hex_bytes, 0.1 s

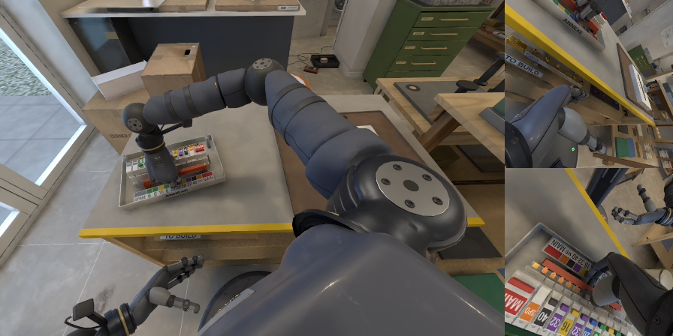R -254 505 357, -14 91 38, 30 40 -86, 8, tips 15 31 125, 22 53 123, 6 54 124, -10 43 56, -22 42 51. L -134 521 56, 98 18 9, 16 -42 -89, 96, tips 15 12 123, 21 -106 124, 4 -106 125, -13 -107 122, -28 -104 102. Base. Head -43 53. Camera 544, 0 79 61, 100 0 0

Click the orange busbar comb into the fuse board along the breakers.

7FE7F07D3800800800FFF800800800800800800800800800800800800800800800800800800800800800000800800800800800800800800800800800800800800800800800800800800
